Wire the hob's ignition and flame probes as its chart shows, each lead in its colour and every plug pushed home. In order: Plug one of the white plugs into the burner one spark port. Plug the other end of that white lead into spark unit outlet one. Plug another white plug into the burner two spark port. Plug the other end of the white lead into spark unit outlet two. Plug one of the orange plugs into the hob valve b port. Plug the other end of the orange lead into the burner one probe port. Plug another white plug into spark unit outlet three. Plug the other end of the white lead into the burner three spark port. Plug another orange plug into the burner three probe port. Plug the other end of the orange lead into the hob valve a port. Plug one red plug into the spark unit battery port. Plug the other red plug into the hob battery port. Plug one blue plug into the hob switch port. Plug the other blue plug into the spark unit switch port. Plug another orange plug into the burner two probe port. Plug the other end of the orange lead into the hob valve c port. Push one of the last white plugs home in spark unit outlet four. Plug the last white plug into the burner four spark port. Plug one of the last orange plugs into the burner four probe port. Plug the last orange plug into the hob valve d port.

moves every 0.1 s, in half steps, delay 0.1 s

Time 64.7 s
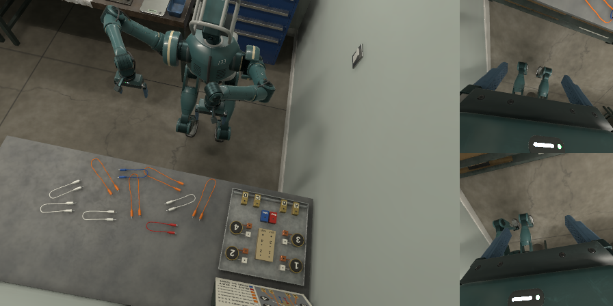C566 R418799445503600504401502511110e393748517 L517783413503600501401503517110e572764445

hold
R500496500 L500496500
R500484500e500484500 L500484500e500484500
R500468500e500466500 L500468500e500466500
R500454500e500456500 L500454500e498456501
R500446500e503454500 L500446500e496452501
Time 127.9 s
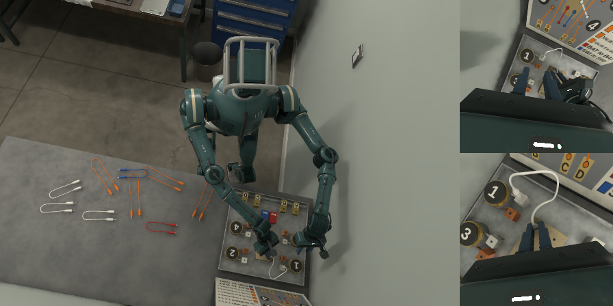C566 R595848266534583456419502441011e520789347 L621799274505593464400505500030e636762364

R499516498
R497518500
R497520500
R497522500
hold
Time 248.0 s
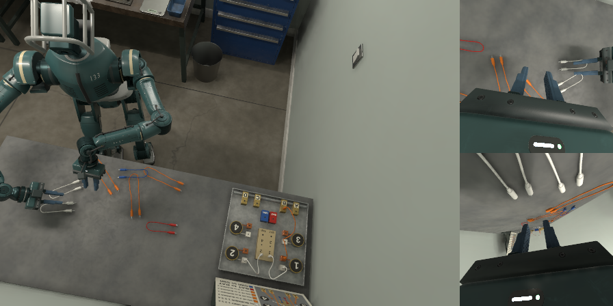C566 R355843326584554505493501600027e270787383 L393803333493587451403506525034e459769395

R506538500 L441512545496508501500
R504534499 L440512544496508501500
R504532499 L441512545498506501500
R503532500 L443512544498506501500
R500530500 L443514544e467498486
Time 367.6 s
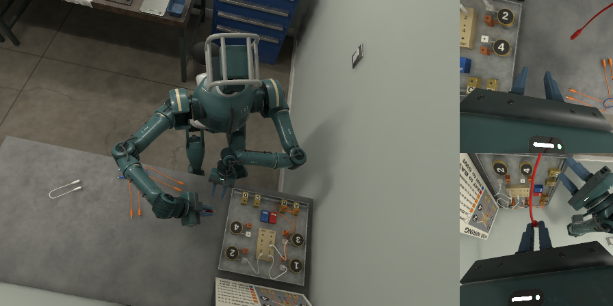C566 R519769304573568509487502599011e434755350 L530809331491585447404506526033e606775368

hold
hold
hold
hold
hold
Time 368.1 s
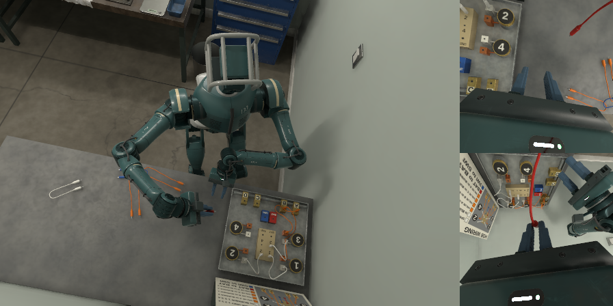C566 R520769304573568508487502599011e434755350 L530809331491585447404506526033e606775368

hold
hold
hold
hold
hold
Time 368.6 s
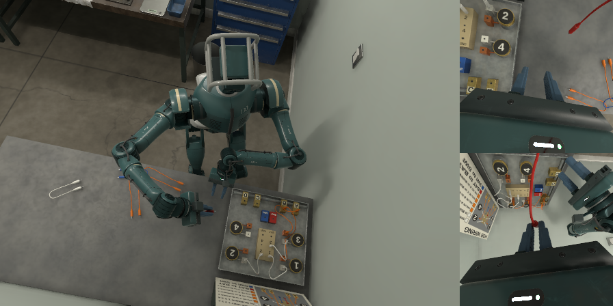C566 R520769304573568508487502599011e434755350 L530809331491585447404506526033e606775368

hold
hold
hold
hold
hold
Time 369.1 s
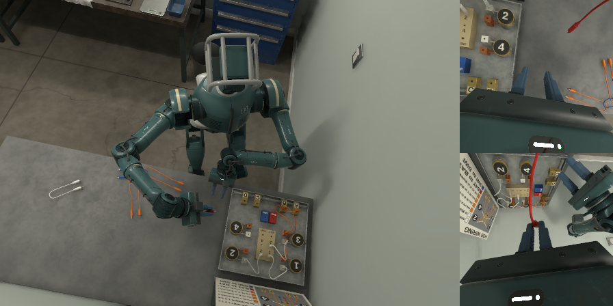C566 R519769304573568508487502599011e434755350 L530809331491585447404506526033e606775368

hold
hold
hold
hold
hold
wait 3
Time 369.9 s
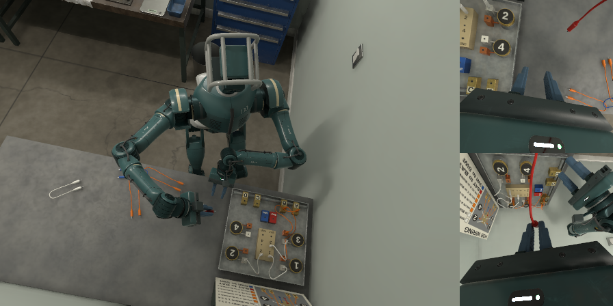C566 R519769304573568508487502599011e434755350 L530809331491585447404506526033e606775368

hold
hold
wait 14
L492504497
L482508494497502500500
L471512488496502501500
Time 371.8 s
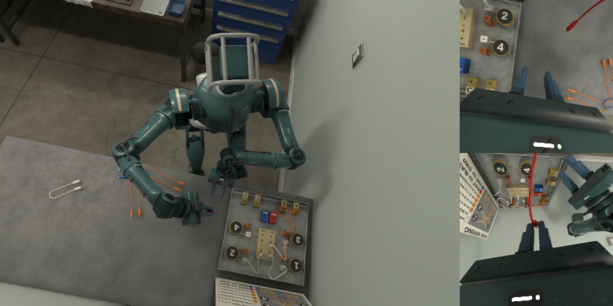C566 R520769304573568508487502599011e434755350 L529809331491584447404506526033e606776368

L463514482494502502500
L455518475494504502500
L451520468493504501500
L450520461493504501500
L452520457494504502500
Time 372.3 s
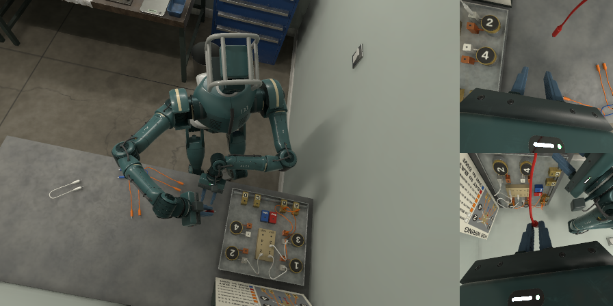C566 R520769304573568508487502599011e434755350 L518814324489581443405507529033e596778366

L458516451e458502497
L463512448496502501500
L469510442
L476510441
L483506446
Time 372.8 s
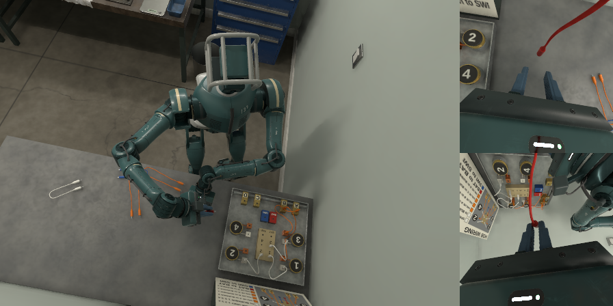C566 R519769304573568508487502599011e434754350 L507818309487579441405507530033e584780365

L488502455
L493500467
L495500475
L498500486
hold
